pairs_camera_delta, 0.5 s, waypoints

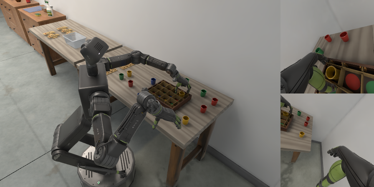R 124 158 967, 0 79 62, 98 -13 17, 96, tips 15 -12 123, 21 106 124, 4 106 125, -13 107 122, -28 104 102. L 330 -17 1536, 1 78 62, -100 -1 2, 77, tips 15 -1 125, 24 -93 126, 6 -92 125, -10 -41 62, -21 -40 56. Base. Camera 1012, 0 -79 -62

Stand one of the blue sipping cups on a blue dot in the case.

R: position x=-1 y=+0 z=+0 | L: position x=-82 y=+3 z=-54 grip=+1 thumb thumb_x=+0 thumb_y=+0 thumb_z=+0 index index_x=+0 index_y=+0 index_z=+0 middle middle_x=+0 middle_y=-1 middle_z=+0 ring ring_x=+0 ring_y=+0 ring_z=+2 little little_x=+0 little_y=+0 little_z=+2 | base forward=+0 left=+0 turn_left=+0.0
